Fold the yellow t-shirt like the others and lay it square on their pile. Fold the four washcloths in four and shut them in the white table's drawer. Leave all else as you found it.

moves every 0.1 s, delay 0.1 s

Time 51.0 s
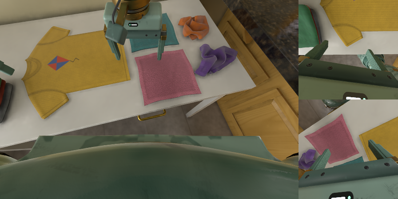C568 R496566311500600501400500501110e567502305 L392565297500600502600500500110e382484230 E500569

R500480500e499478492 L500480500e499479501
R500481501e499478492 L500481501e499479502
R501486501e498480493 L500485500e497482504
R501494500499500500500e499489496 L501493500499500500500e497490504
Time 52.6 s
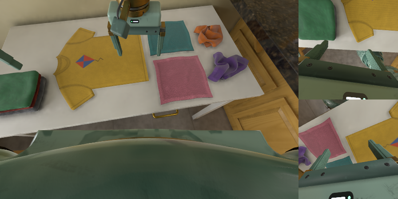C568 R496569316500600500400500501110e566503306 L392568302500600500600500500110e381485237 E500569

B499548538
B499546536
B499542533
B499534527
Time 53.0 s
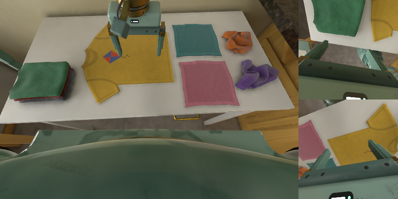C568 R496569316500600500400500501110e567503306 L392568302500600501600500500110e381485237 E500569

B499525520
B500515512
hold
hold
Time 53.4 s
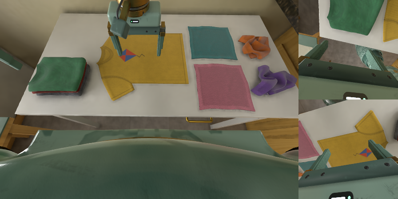C568 R496569316500600500400500501110e567503306 L392568302500600501600500500110e381485237 E500569

hold
hold
hold
hold
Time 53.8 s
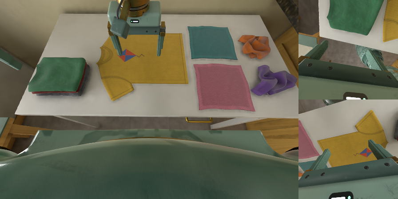C568 R496569316500600500400500501110e567503306 L392568302500600501600500500110e381485237 E500569

hold
R506502501500504500460 L507501501500504500460
R512504503500509500460 L513504503500508500460
R518507505500513500460 L521508504500513500460
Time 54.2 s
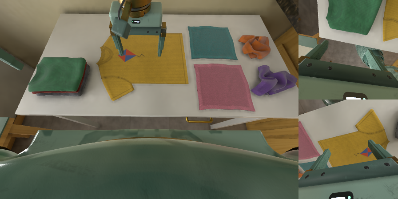C568 R498570317500600500400500507078e569503306 L395569303500600500600500494078e380486239 E500569

R523509506500516500460 L526510505500516500462
R524512506500517500467 L527512505500517500500
R524513506500517500500 L527513504501517500500
R523513505500517500500 L528514503501517499500
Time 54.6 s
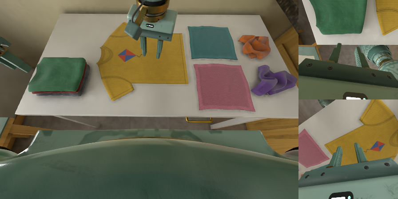C568 R508575320499600500405499531036e578506306 L406574305499600500595501470040e379488246 E500569

R523514504500518499500 L528515503500518499500
R523516505500518499500 L528516503500518499500
R522517505500517500500 L527517502501517500500
R522517505500517500500 L527517501501517500500
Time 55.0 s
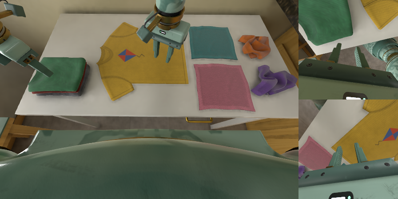C568 R517582322500600500416500554036e586511305 L418581306500600500584500446040e381491256 E500569

R522517504500518500500 L527517501500517499500
R522518504500518500500 L527518501500517499500
R522520503500517500500 L527520501500517500500
R522520502500517500500 L527520501501518500500
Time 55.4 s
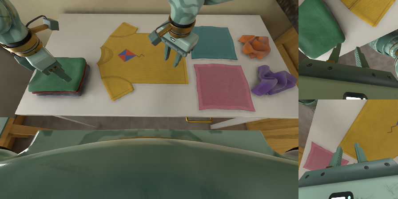C568 R527590324500600500433500575036e594516304 L429590307499600500567500426040e386492269 E500569

R521520502500517500500 L527520500501518499500e513512529
R520520502500517499500 L527521499500517499500e508519528
R520521502500517499500 L526522499500517500500e508522528
R520523502501517500500 L526523500501517500500e510526528
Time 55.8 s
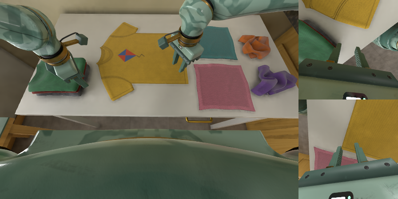C568 R536599325500600499455501589036e600522302 L441599307499600499545500411040e391499282 E500569

R521525502501518500500 L527524499501517499500e513525527
R520527501500518500500 L526526497500517499500e518521527
R519528501500517500500 L526528496500517500500e522521528
R519529501500517500500e505510497 L526530496501517500500e525524527
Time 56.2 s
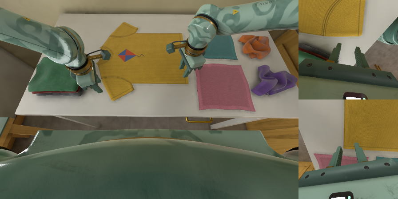C568 R544611326500600500479500598036e606529299 L453611306500600499521499402040e399509294 E500569

R519529501500517500500e510518493 L525529496501516500500e518532522
R514523500500513500500 L519523497501513499500e508535513
R510517499501509500500 L512515498501509499500e501526506
R504508500501505500500 L504507499500505499500e498513501
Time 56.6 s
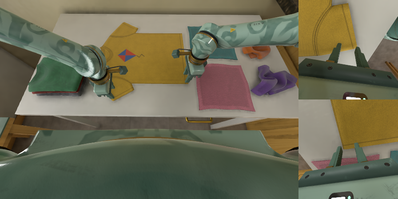C568 R550621326500600500499500600036e609536297 L461621304500600500501500400040e404521301 E500569

hold
R500499499
L500500499
hold
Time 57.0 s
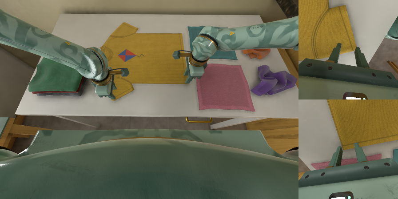C568 R551622326500600500501500600036e610536297 L461622304501600500499500400040e403523301 E500569

hold
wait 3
R500499500 L498492501501500501500
L495482502
R500499499 L491471503
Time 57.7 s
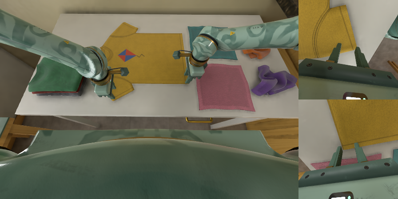C568 R551622327500600500501500600036e610536297 L460618305500600500499500400040e403520300 E500569

L487464503
Re500501500 L485462504e481475479
L485462504e483479478
L485461504e483478476
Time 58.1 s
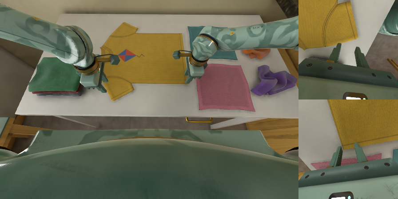C568 R551622326500600500501500600036e610536297 L455602307500600501499501400040e395509291 E500569

L486462504e486481477
L489470503e488486481
L492480502e494491488
L496490501500500501500e498496495
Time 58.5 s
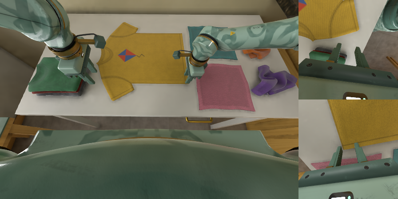C568 R551622326500600500501500600036e610536297 L450590308500600501499501400040e390503283 E500569

hold
L500499500
hold
hold
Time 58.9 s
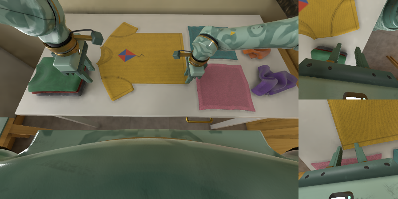C568 R551622326500600500501500600036e610536297 L450589308499600501500501400040e390502282 E500569

L499500500
L496499501500499501500
L491498502501497501500
L486497502502495501500e494496490
L481496503502494501500e493492486
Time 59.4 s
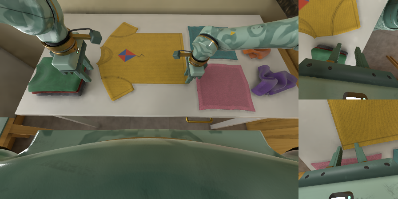C568 R551622326500600500501500600036e610536297 L447588309498600501502502400040e388501280 E500569

L478494504502492501500
L475493504502490502500
L471494502503489502500e488495478
L469494501503489501500e487496475
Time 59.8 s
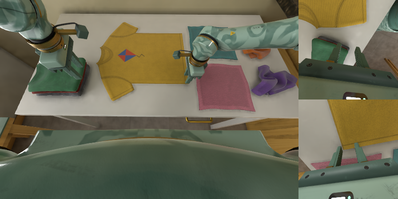C568 R551622326500600500501500600036e610536297 L437586311496600504515505401040e383499272 E500569

L468493499503488500500e485498471
L468494498503486499500e484501469
L469497496502486498500e484505469
L471499494502486497500e484510469
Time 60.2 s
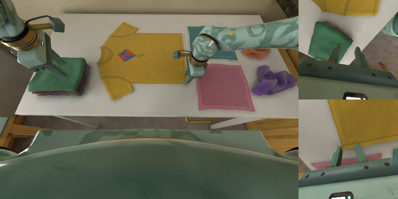C568 R551622326500600500501500600036e610536297 L423583310497600508534509406040e376501259 E500569

L475501492502486495500e485513468
L481504491502486493500e486519470
L488508491501488492500e486525473
R500499500 L495511492501489490500e488529477
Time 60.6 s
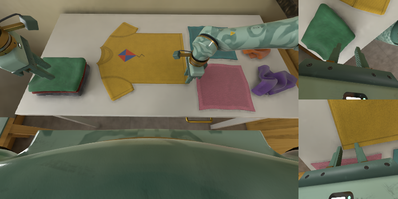C568 R551622326500600500501500600036e610536297 L414584307504599511553507416040e369509245 E500569

L502513493500491489500e489532481
L511514494500494488500e491537486
L519515496499496488500e494539494
L528515499499499487500e496541502
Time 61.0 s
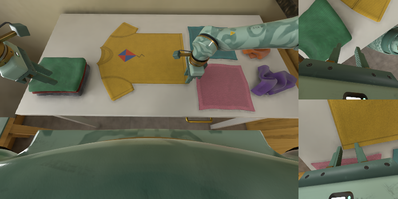C568 R551622326500600500501500600036e610537297 L416590305520597513563497422040e365525239 E500569

L535513501499501488500
L540510502499504488500e502536516
L544509501499507489500e505532522
L547505503500509491500e507527527
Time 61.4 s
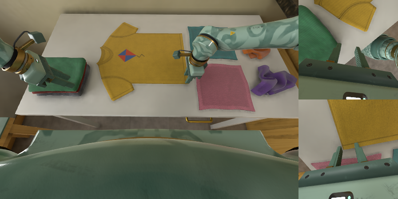C568 R551622326500600500501500600036e610536297 L431596305538592510559485421040e366540246 E500569

L547503501500511493500e510522532
L546501499500513496500e512515537
L543500498500514498500e514508539
L539499497501514500500e515501539
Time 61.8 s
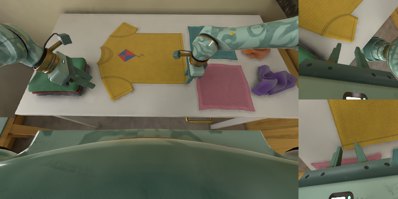C568 R551622326500600500501500600036e610536297 L451597306546589502543480412040e371547261 E500569

L533499495501514502500e516495538
L528499494502514505500e517490537
L522500495502514507500e518486535
L515501495502513508500e519480532
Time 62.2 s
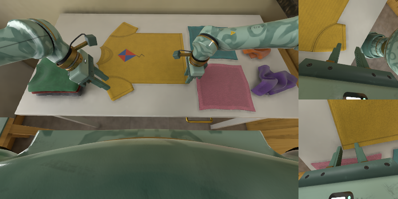C568 R551621326500600500501500600036e610536297 L464597304541591495525483405040e379543277 E500569

L509501496503512510500e517476528
L504501498504510511500e518474525
L499502500504509511500e518474521
L495502501503508511500e516474517
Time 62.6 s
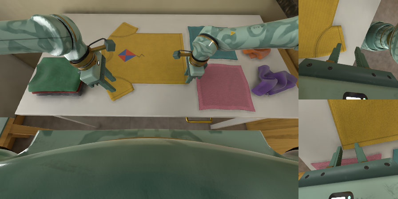C568 R551622326500600500501500600036e610536297 L468598303526596493510490401040e386533288 E500569

L493501502503506511500e515475514
L491500503504505510500e513476510
L491499503504504509500e513478508
L491499503503504508500e510481506
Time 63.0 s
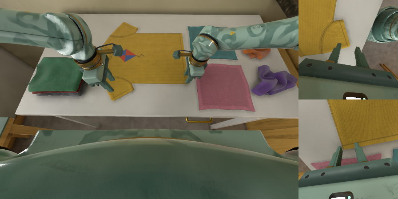C568 R551622326500600500501500600036e610536297 L464599304511599496503496400040e392523292 E500569

L491499504502503507500e508483504
L492499503502502506500e506488503
L494498502502501504500e506492502
L497499501e504495501
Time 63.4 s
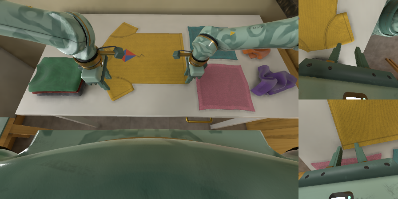C568 R551622326500600500501500600036e610536297 L461599305501600499499499400040e395517294 E500569

L499499500500500501500e503498501
Le502500501
hold
hold
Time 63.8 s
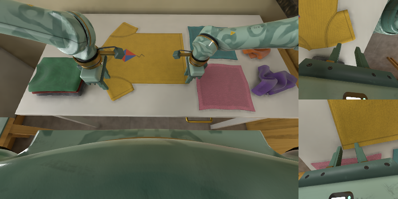C568 R551622326500600500501500600036e610536297 L460599306500600500499500400040e395517294 E500569

hold
hold
hold
L500499499
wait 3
R500501500 L500506499
L500514499
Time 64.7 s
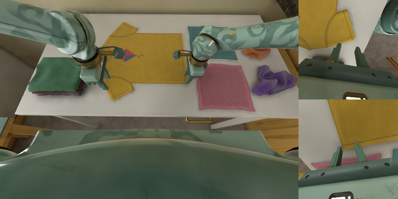C568 R551622326500600500501500600036e610536297 L460599305500600500499500400040e395517294 E500569

R500502500 L501523498
R500503500 L501528498
R500504499 L501530497
R500503499500500499500 L501530497
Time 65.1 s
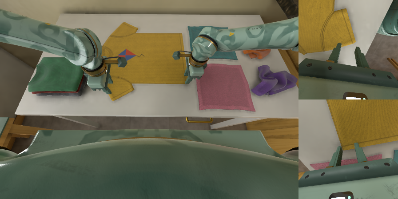C568 R551623326500600500501500600036e609537297 L460611305500600499499499400040e397525297 E500569

R500503500 L501529498501500499500
R500503501 L501528498
R499502500 L501523498
R499501500 L501516498
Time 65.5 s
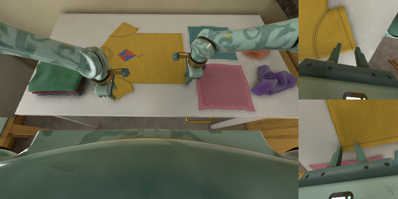C568 R551624327501600500501500600036e609538297 L461623304500600500499500400040e398533298 E500569

L500508498
R500500499
hold
L500499500
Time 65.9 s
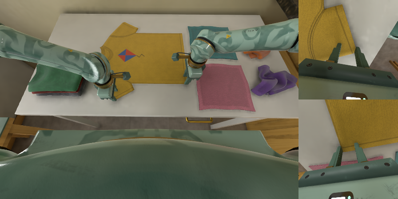C568 R551625326500600500501500600036e609538298 L461625304500600500499500400040e399535298 E500569

R500500500
R500501500 L500500500
R500502500 L500501499
R500502499 L500502499
R500502499 L500502500
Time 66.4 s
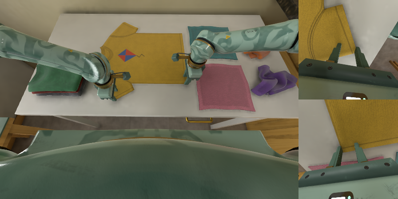C568 R551626327501600500501500600036e608539298 L461625304500600500499500400040e399535298 E500569

R500502499 L500502500
R500503500 L500502500
L500502500
L500502500
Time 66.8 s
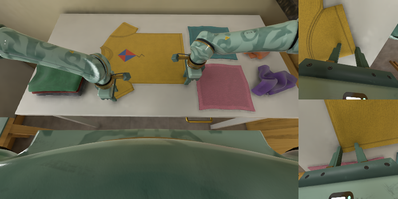C568 R551626327501600500501500600036e608539298 L461626304500600500499500400040e399536299 E500569

L500503500
hold
hold
L500502500
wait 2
R500502499499500500490 L500502500500500500490
R500502499499500500490 L500502500500500500490
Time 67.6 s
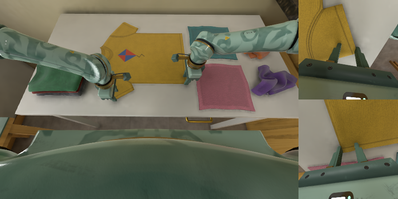C568 R551626327501600500501500600035e608539298 L461626304500600500499500400033e399536299 E500569

R500502500500500500490 L500501500500500500490
R500502499500500500490 L500502500500500500490
R500502499499500500490 L500502500500500500490
R500502499499500501490 L500501499500500500490
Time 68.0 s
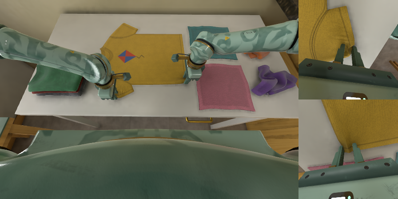C568 R551626327501600501501499600016e608539298 L461626304500600500499500400014e399536299 E500569

R500502499499500500492 L499502500501500500493
R500502499500500500492 L499502500501500500494
R500503499500500500493
hold
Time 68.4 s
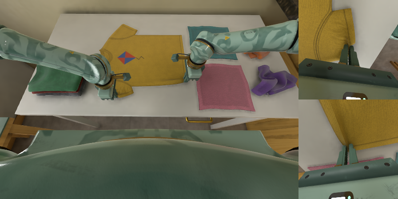C568 R551626327500600501501499600007e608539298 L461626304501600501499501400004e399536299 E500569

R501502499499500500500
hold
hold
R500502499499500500495
hold
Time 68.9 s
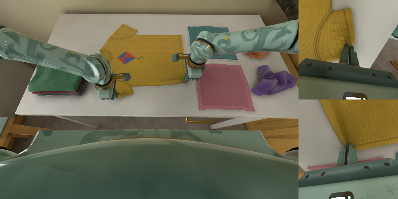C568 R551626327500600500501500600004e608539298 L461626304501600501499501400004e399536298 E500569

R500503499
R500503499500500500500
hold
R500502498
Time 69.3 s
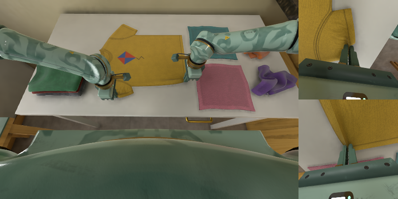C568 R551626327500600501501499600004e608539298 L461626304501600501499501400004e399536299 E500569

hold
hold
R501503499
hold
R500502499
hold
hold
R500503499
hold
hold
R500502499
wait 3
R501503499
hold
R500502499
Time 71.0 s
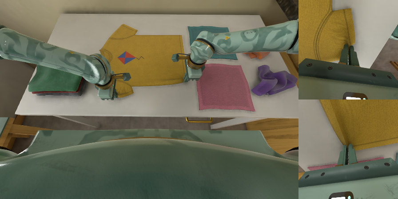C568 R551626327500600500501500600004e608539298 L461626304501600501499501400004e399536298 E500569

hold
hold
R500503499
hold
hold
R500502499
L500503499
hold
L499502499
R501503499
hold
R500502499
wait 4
R500503499
hold
hold
R501502499
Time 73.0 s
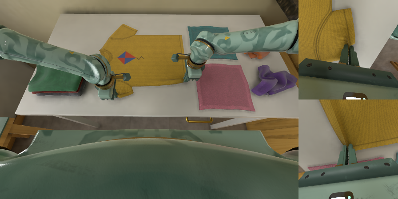C568 R551626327500600500501500600004e608539298 L461626304501600501499501400004e399536298 E500569

hold
hold
R500503499
hold
R500502499
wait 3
R501500496 L499499497499499501500
R501498493 L499496493
R500497488 L500494488
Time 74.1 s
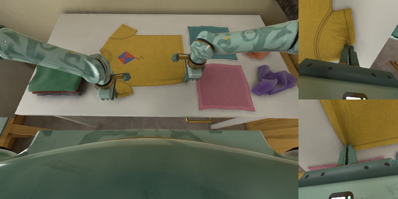C568 R551626326500600500501500600004e609539297 L460626303500600500500500400004e399536298 E500569

R500497484 L500493484499500500500
R500497482 L500495483
R500498481 L500497482
R500499481 L500498481
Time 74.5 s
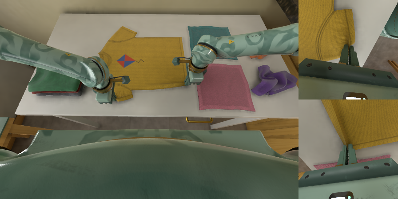C568 R551625319500600500501500600004e612538295 L461624297500600499500499400004e398535298 E500569

R500499481 L500498482
R500500485 L500499486
R500500490 L500500490
R500500495
